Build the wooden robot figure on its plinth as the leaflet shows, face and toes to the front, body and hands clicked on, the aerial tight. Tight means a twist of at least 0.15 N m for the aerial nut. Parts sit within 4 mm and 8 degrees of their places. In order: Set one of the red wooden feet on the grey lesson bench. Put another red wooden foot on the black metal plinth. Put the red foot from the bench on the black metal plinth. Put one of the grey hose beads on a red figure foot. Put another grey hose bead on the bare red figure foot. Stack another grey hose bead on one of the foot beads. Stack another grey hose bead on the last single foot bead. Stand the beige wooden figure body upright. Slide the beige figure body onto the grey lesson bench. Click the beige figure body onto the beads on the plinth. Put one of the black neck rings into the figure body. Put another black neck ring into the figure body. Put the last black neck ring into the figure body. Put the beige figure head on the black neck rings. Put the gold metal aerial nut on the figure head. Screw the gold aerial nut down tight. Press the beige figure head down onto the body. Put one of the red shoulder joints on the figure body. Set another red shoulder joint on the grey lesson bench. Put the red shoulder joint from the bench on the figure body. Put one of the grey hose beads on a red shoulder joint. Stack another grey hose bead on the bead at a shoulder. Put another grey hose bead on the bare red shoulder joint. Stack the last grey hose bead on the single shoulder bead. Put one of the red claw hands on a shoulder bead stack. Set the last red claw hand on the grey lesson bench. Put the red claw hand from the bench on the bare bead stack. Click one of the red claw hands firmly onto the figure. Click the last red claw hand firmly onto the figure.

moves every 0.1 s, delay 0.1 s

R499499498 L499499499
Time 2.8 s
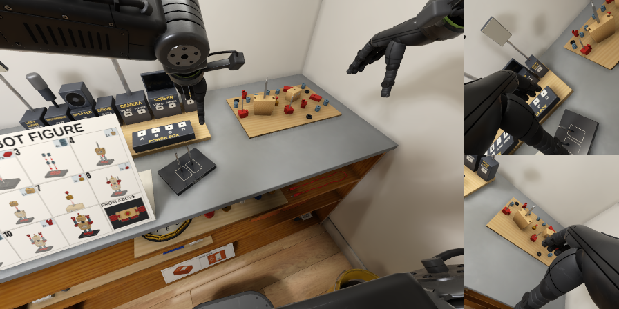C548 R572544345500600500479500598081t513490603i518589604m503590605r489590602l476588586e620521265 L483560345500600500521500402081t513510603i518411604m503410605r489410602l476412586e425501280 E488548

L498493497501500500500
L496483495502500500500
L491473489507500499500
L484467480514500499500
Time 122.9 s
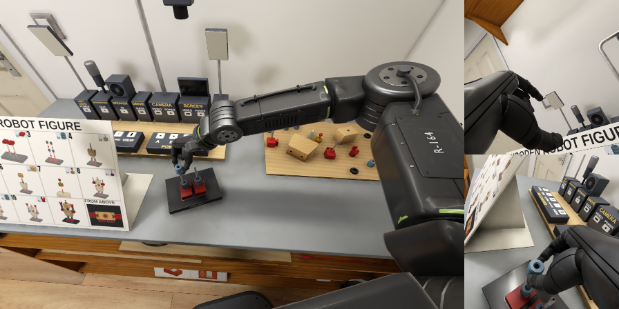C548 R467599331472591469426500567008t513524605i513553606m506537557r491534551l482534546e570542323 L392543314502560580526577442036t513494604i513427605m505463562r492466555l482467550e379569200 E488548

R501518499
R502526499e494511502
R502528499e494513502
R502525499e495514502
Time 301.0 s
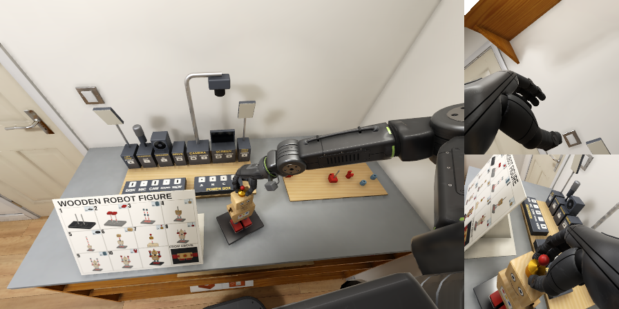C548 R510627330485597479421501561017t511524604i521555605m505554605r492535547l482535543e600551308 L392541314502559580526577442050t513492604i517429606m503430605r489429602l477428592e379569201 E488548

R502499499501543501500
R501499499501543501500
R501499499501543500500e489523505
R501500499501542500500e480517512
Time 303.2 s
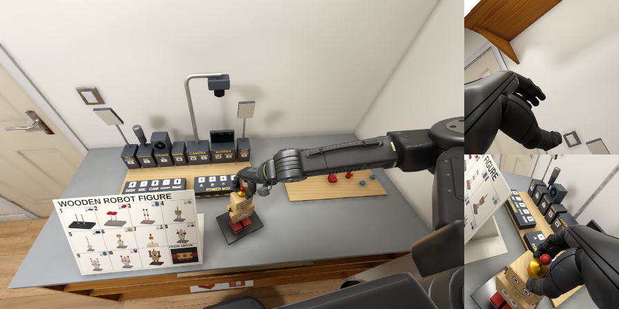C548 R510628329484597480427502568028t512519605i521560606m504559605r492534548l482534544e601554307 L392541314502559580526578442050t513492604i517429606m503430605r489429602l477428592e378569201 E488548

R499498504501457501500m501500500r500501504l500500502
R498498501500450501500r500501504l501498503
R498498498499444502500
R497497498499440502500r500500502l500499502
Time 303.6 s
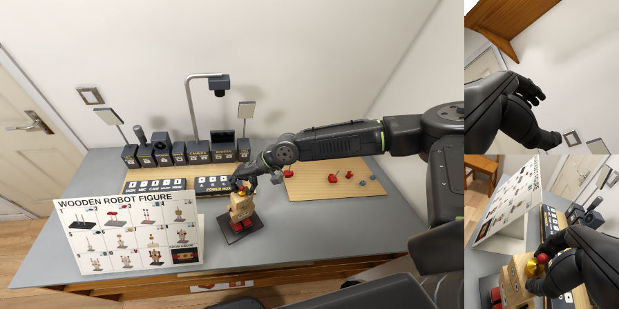C548 R511628331495597476403502526029t512518604i520561606m505560605r492534553l482534547e597553311 L392542314502559580526577442050t513492604i517429606m503430605r489429602l477428592e379569201 E488548

R497498498499439502500r500500502e457515523
R496499497499440501500l500500502e450508524
R497499497499447501500e452502521
R498499497500457500500e459498516
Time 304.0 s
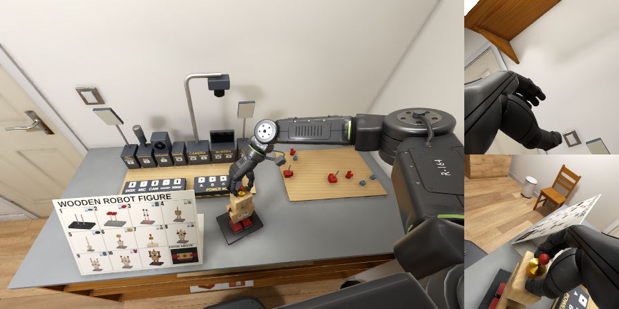C548 R510627330510597477409500459029t512518604i520561606m505560605r492534555l482533549e585559317 L392541314502560580526577442050t513492604i517429606m503430605r489429602l477428592e378569201 E488548

R500500498500472500500
hold
R502500499
hold
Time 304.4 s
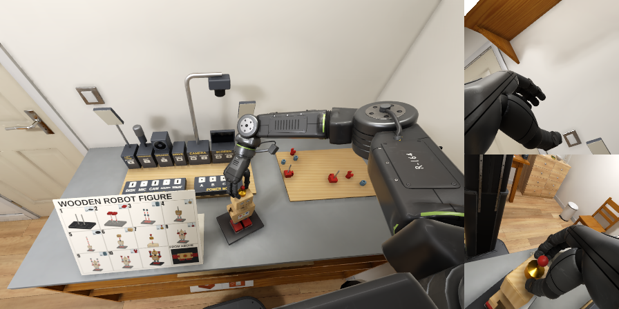C548 R510627330518597482431499428029t512518604i520561606m505560605r492534556l482533550e575559322 L392541314502559580526577442050t513492604i517429606m503430605r489429602l477428592e379569201 E488548

hold
hold
Rt500505500i500494500m500495500
hold
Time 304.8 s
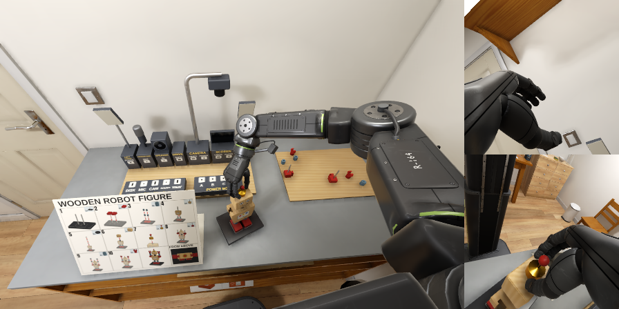C548 R510627330518597482432499427029t512518604i520560606m505560605r492534556l482533550e574559322 L392541314502559580526577442050t513492604i517429606m503430605r489429602l477428592e379569201 E488548

Rt500505500i500493500m500495500
Rt500504500i500497500m500495500
Rt500501499i500497499m500499499
Rt501506498i499495498m500497498r500500499l500500499
Rt501511497i499493498m500495498r500500497l500500498
Rt501514497i499492498m500494498l501500498
Ri499492498l501501498
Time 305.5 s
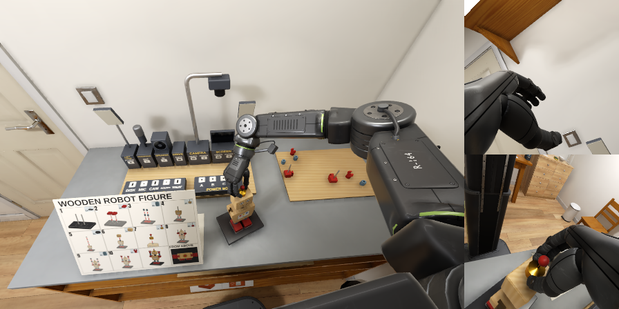C548 R510627330518597482432499427019t513523604i520555606m506555605r492534554l482533549e575559322 L392541314502559580526577442050t513492604i517429606m503430605r489429602l477428592e379569201 E488548

Rr500500498l501501498
R502499499500502500500r500500498
R502499499500508500500r500500498l500500498e505497499
R502500500500517500500
R503500500500528500500r500500498l500500498
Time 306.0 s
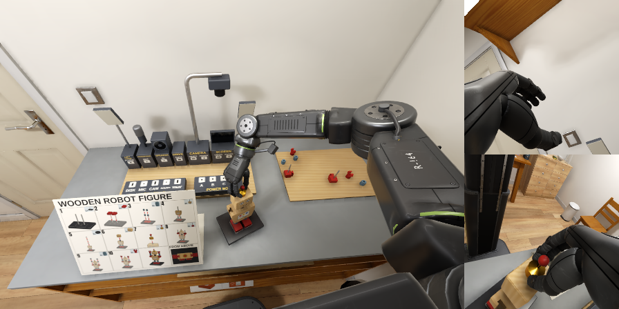C548 R510627330518597481430499429018t512524604i521555606m506555605r492534551l483534546e575559321 L392541314502559580526577442050t513492604i517429606m503430605r489429602l477428592e379569201 E488548

R503500500500536500500
R503500500500540500500e534493486
R503500499500542500500t503512497m499494498r500501498l500501499
R503500499500542500500
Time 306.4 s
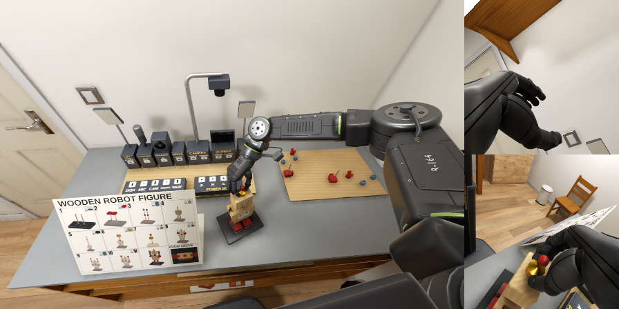C548 R510627330511597477409500458018t511524604i521555606m506555605r492534549l482534544e584557318 L392541314502559580526577442050t513492604i517429606m503430605r489429602l477428592e379569201 E488548

R503500499500542501500
R503500499500542501500e524483487
R504501499500542500500
R504501498500541500500t503512496i498491497r499501499l500501499e512476492
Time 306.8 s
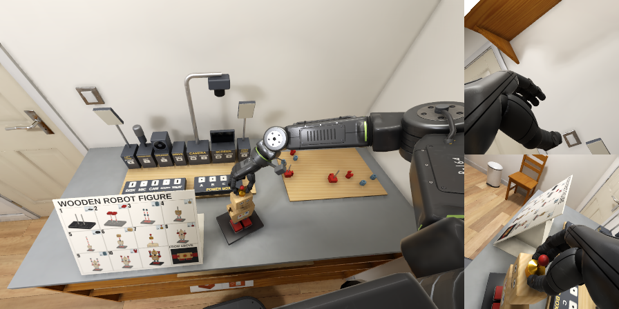C548 R510627330499597474400500504018t512524604i521555606m505554605r492535548l482535543e594553313 L392541314502559580526577442050t513492604i517429606m503430605r489429602l477428592e379569201 E488548

R503501497500539500500e511488492
R502500496500538501500e519510487
R502500496500539501500
R503500497500541501500
